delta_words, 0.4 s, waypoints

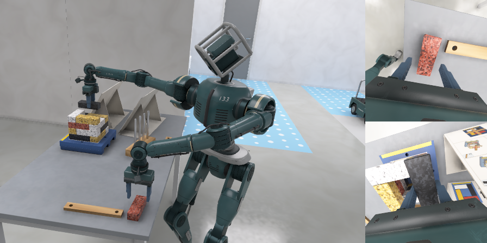R -492 571 1604, 0 100 -1, 13 1 99, 45. L -119 724 970, 0 100 -1, -99 0 17, 70. Base. Camera 794, 3 37 93, 100 -8 0

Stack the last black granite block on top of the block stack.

R right 1 down 27 near 3 tipaway 0 close 10 L left 2 down 25 away 5 ccw 1 B500500500
